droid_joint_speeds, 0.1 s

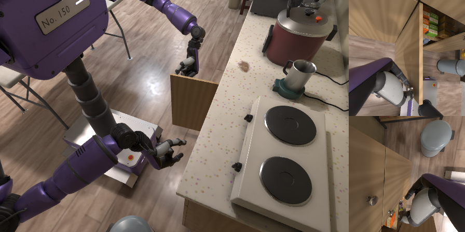R joints 33 42 -60 121 -153 66 7, 671 -116 701, 59 73 -35, 0 -43 -90, 34, tips 26 40 218, 27 124 220, 11 76 130, -17 70 116, -37 69 105. L joints -2 63 -17 104 95 -71 51, 431 426 651, -51 -78 -37, -53 -5 85, 8, tips 27 -58 217, 27 -104 219, 12 -79 109, -18 -75 98, -39 -74 89. Torso joints 413. Camera 830 -539 1604, -24 54 -80, 92 39 -2

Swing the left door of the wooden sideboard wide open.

[0.00, 0.00, 0.00, -0.01, 0.00, 0.00, 0.00, 0.80, 0.000, 0.000, 0.000, 0.000, 0.000, 0.000, 0.000, 0.000, 0.000, 0.000, 0.000, 0.000, 0.000, 0.000, 0.000, 0.32, -0.03, -0.11, -0.43, 0.10, -0.46, -0.59, 1.00, 0.000, 0.000, 0.000, 0.000, 0.000, 0.000, 0.000, 0.000, 0.000, 0.000, 0.000, 0.000, 0.000, 0.000, 0.000, 0.000]
